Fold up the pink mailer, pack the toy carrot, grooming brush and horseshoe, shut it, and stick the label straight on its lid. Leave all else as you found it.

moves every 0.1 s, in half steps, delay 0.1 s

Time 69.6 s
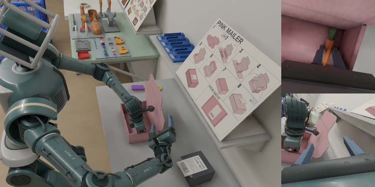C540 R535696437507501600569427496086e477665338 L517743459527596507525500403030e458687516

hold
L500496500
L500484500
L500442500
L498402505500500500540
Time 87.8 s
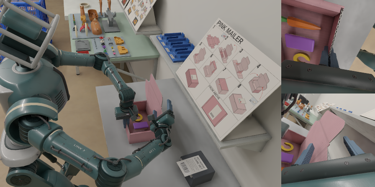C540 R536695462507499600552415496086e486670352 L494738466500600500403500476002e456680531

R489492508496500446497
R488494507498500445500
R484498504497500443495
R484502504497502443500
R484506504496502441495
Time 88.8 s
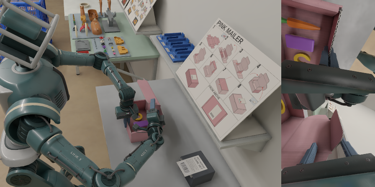C540 R528697463506500600458409502058e481679349 L495738467502600499404501472002e456680532

R497520508496502446485e493526504
R500520509496504450500e495524507
R502520504496502454485
R504522500497502456500
R510522497497502461485
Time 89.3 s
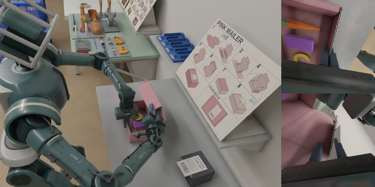C540 R528700464506500600426433504032e480683349 L494738467501600501404501473002e456680531

R512520493496500466500
R513516491496500471486
R513514491498502474500 L499500498
R511510492499502480488
R510504493498500488500
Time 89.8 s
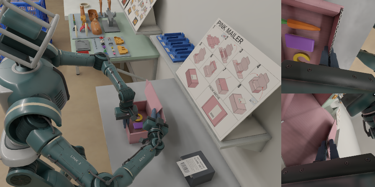C540 R530704462506499600410456505010e479688351 L494738466500600501403500475002e456680531

R505502497497502495517
R496496497497504506500
R486492494498504513533
R483492475498502513500
R485494454 L500500500498500501523
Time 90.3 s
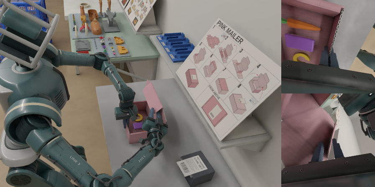C540 R528702460506500600412453505035e478687348 L494738466500600500403500475002e456680531

R491496439498502505500
R493494438496498502508 L501492502500500496500
R498488436480488488500 L501454502504500478500
R506480434463478472500 L500416509509500461523
R513480439453474466500e515416485 L494406535504500464500e481448558
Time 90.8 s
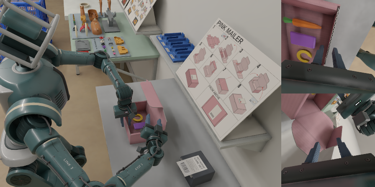C540 R527700443500513599408460505048e474676337 L494729467515599503404515476034e456675534

R519486450450474465500 L487422566492502477500e456458584
R524490467449474463500 L485440587484502490500
R526492484449474463500 L482450595481502499500
R527496499450472465500 L483454597480504501500
R531498508450472465500 L485454596480504501500
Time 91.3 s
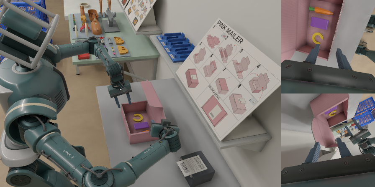C540 R533697436488557581401491492048e481660343 L491713488525596490406522475048e439668558

R534498514449474463500 L490452598478504500500
R532498513453476466500e533448564 L503454596478504500500
R520498508471484479500e521462543 L530458588473504501500
R508500503489494492500 L558460576470504502500
L577464566469504501500
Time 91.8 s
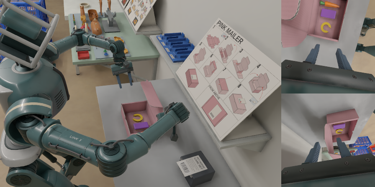C540 R539696438492582557403508475048e488650355 L495701512523592467404514474048e421666569

L584466562469504501500
L590470555470504500500
L586474543477504499500
R500500500 L557486522488502499500
Le518490491
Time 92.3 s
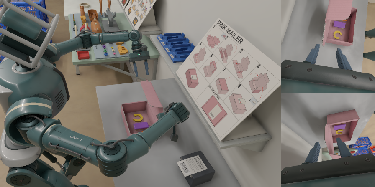C540 R539696438492582557403508475048e488650355 L515694523520582446403508476048e430667564

L503500501500500500500
hold
hold
hold
hold
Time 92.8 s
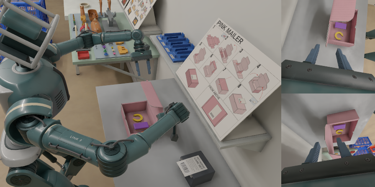C540 R539696438492581557403508476048e488651355 L516694523520581446403508476048e432666563

R498500501
hold
hold
hold
R508528519497500508496 L515526481497498508496
R512552536495498516480 L526552464495498516480
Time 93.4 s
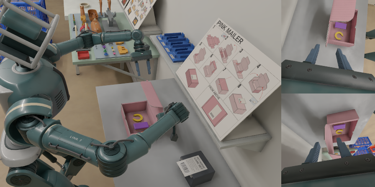C540 R539696438492581557403507476048e488651355 L516694523520582446403507475048e432666563

R508558541495498516500 L525558462497498515500
R499540528498500505462 L514542475499500507464
R496518514 L502518486500500500500
R497506504 L499506494
R502502499500500500500
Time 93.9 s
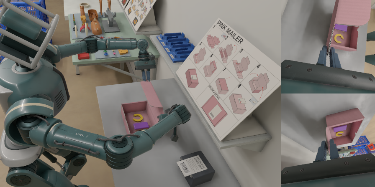C540 R540707445485582555403499475006e492655364 L520705516514582444403499475006e439670557

hold
hold
R500500500500502500500 L500502500500498500500
R495502498500516500500 L496502500500484500500
R489502497500532500500 L489502497500468500500
R483502498500546500500 L483500493500454500500
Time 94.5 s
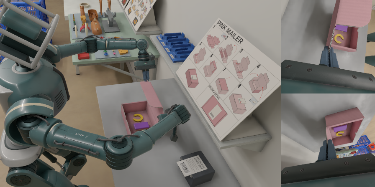C540 R540707445487582556402499479002e492655363 L520705516516582445404499471002e438670558

R479502500498558501500 L481500490500444500500
R477502503498564501500e478460462 L481500485500438500500e451488532
R477502503498564501500e483454477 L482500482500438500500
R479502507498562501500e489446497 L485500481500440500500
R481502510499560503500e496446514 L487500480499440503500
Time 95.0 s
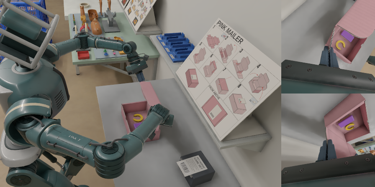C540 R534707445519582554406500534002e485645351 L515705512543582462434500425002e424668567

R480502513499560503500e502456526 L490500481499442503500
R482502514499560503500 L492500480499442503500
R483502516499560503500 L494500476499440503500
R484502517499560503500 L496502475499440503500
R482506514502552495500 L492506477501450493500
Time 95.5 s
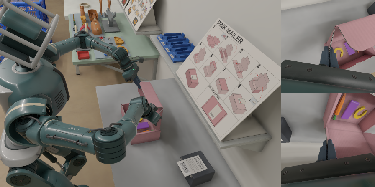C540 R529707448542582539433500574002e487637358 L513705508556582487478500402002e427668566

R481512510507538483500 L485512481502464483500
R476514506509530477500 L482514482503472476500
R476516506510530477500 L482516482503472476500
R480514508512534480500 L485514481500468478500
R483512511514536484500e518524560 L490514481496464480500
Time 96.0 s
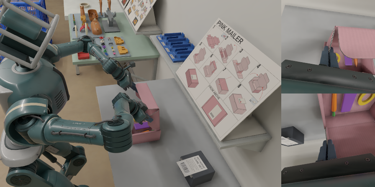C540 R523709451568570523466502594002e492641370 L509707503571569514517502402002e434675560

R486514507511526483500 L490514485499474480500
R485516501508512480500 L488516490502490478500
R485516497507502478500 L486516494505500479500
R487516498505500479500 L486516494506500481522
R492512497504500486500 L490512498502500487500
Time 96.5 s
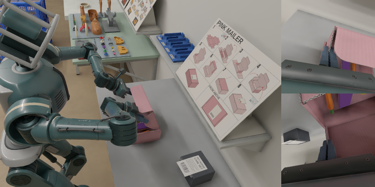C540 R519712452581556517481497598002e494646378 L506710500580555526532498405002e435681557

R496506500 L495506503
L495500507
L487494505e494490510
L459474495501504502500e496482509
L428450479503508505496
